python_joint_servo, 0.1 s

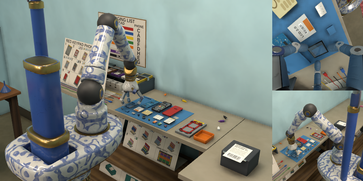R joints -26 36 -9 110 9 34 -105, 479 146 19, -1 0 -100, -45 89 1, 53, tips 0 -34 136, 30 18 135, -30 17 136. Torso joints 511. Base. Camera -786 -1014 838, 69 61 -39, 66 -75 0
arm.servo_j([-0.462, 0.631, -0.154, 1.921, 0.165, 0.601, -1.836])
arm.gripper.move(0.053)
arm.move_thumb(0.000, -0.034, 0.136)
arm.move_index(0.030, 0.018, 0.135)
arm.move_middle(-0.030, 0.017, 0.136)
torso.move(0.511)
base.move(0.000, 0.000, 0.000)

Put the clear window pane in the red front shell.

arm.servo_j([-0.458, 0.651, -0.148, 1.923, 0.168, 0.577, -1.838])
arm.gripper.move(0.054)
arm.move_thumb(0.000, -0.035, 0.137)
arm.move_index(0.031, 0.017, 0.136)
arm.move_middle(-0.030, 0.017, 0.135)
